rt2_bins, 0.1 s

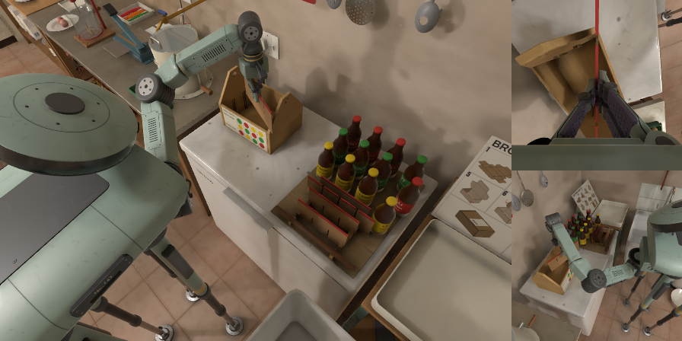R 699 17 239, -1 -1 -100, -85 52 1, 2. Base. Camera 42 -525 945, 44 40 -81, 58 -81 -8

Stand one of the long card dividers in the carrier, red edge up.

0 140 138 126 128 128 127 255 128 128 128
